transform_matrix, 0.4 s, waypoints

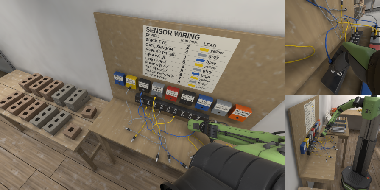R 290 -578 937, 19 -70 -69, 80 52 -31, 3, tips 14 35 124, 15 60 126, 7 45 63, -10 43 55. Base. Head -34 46. Camera 117 -46 1675, 58 -39 -72, -56 -83 0
matrix: -0.575 0.797 0.187 0.290 0.492 0.519 -0.699 -0.578 -0.654 -0.310 -0.690 0.937; gripper: 0.003; thumb: 0.014 0.035 0.124; index: 0.015 0.060 0.126; middle: 0.007 0.045 0.063; ring: -0.010 0.043 0.055
base: 0.000 0.000 0.000
head: -0.599 0.800

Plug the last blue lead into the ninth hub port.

matrix: -0.548 0.813 0.197 0.296 0.506 0.510 -0.696 -0.591 -0.666 -0.282 -0.691 0.935; gripper: 0.000; thumb: 0.016 0.052 0.118; index: 0.018 0.042 0.119; ring: -0.010 0.042 0.056
